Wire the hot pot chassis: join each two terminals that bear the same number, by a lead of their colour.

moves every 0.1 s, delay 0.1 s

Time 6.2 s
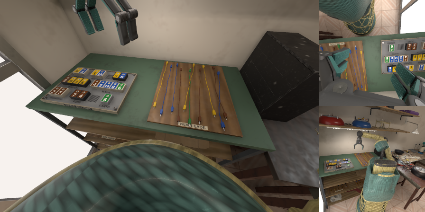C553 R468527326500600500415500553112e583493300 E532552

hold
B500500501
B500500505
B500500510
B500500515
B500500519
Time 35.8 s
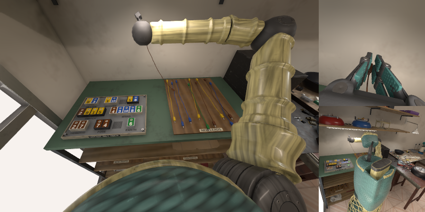C547 R475540433494521598600500506011e601527361 E478546

R434496501
R435496501
R435495502
R435495502e437497508
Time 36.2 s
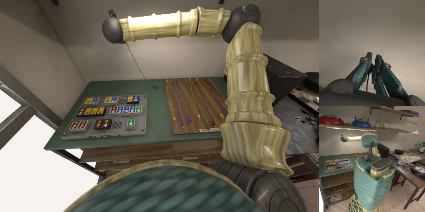C547 R446538434494521598600500506011e573520368 E478546

R434496502
R435496502
R436496501
R436496501
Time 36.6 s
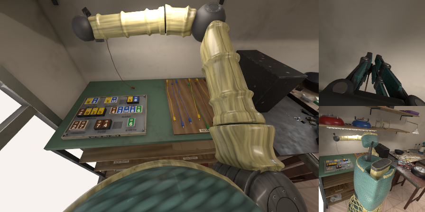C547 R414536435495522597600500505011e536519369 E478546

R439498502499499500500
R452508499494499500500
R468521496487499499500
R487536495480499499500
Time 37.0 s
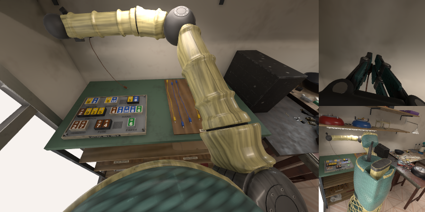C547 R393539435494529596600500506011e518521367 E478546

R500547493474500499500
R506550490471500498500
R506547484471499497500
R507537472473498496500
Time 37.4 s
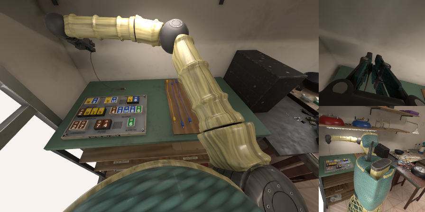C547 R392559431495563577600500506011e514530370 E478546

R508527461475497496500e504517507
R510520452476497496500
R510517448477496496500
R510516446477495496500
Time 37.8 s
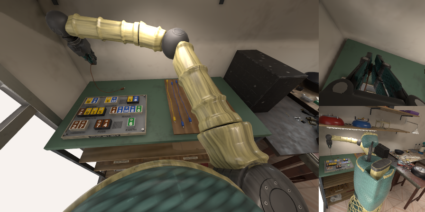C547 R396571413496587549599498511011e516537373 E478546

R510516446477496496500
R510517447477496496500
R509518446477495496500e504510504
R509518445478494496500e503508503
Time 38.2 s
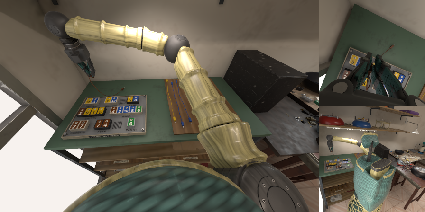C547 R400578389498599517598498520011e519543375 E478546

R508517444479494495500e500512503
R506517444480494494500e496503500
R504516443482494494500e493503499
R504516440483493494500
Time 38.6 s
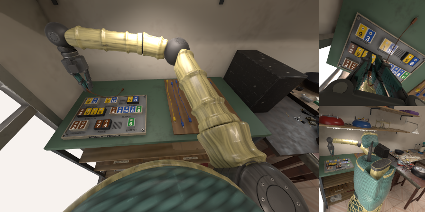C547 R403586364505599487596499529011e519546376 E478546

R504518444483493494500
R498519455483495495500
R491519467485496496500
R482520485489497496500e473525496
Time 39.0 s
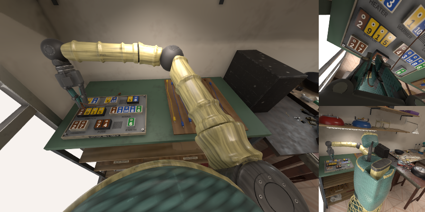C547 R403594342515592464592500538011e514554377 E478546

R476520501493499497500
R479516506496500498500e478504493
R486510505498500499500e488492494
R494503503e496492497
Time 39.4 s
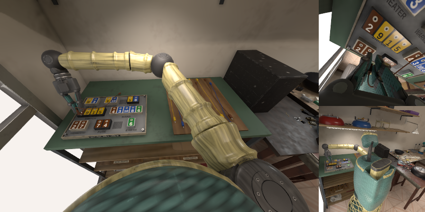C547 R393602342520587454592500540011e502560374 E478546

R498501501e499495499
hold
hold
hold
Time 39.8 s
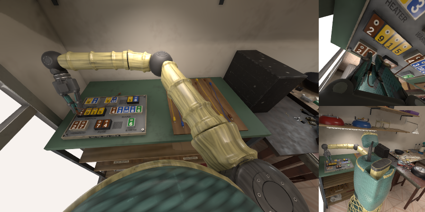C547 R393602342520587455592500540011e501559373 E478546

hold
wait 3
R500508497499500500500
R500516494
R500521493
